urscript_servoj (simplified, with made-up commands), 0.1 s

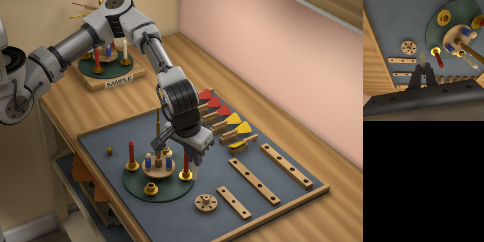R joints -16 108 89 117 -93 -90 61, 607 -282 142, 26 8 -96, -31 95 -1, 12. Torso joints 662. Base. Camera 69 -1061 973, 43 67 -60, 85 -52 2
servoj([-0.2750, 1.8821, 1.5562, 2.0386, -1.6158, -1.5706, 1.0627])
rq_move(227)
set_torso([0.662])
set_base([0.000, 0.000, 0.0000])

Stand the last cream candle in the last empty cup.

servoj([-0.3186, 1.9010, 1.5103, 2.1880, -1.6574, -1.5745, 0.9707])
rq_move(255)
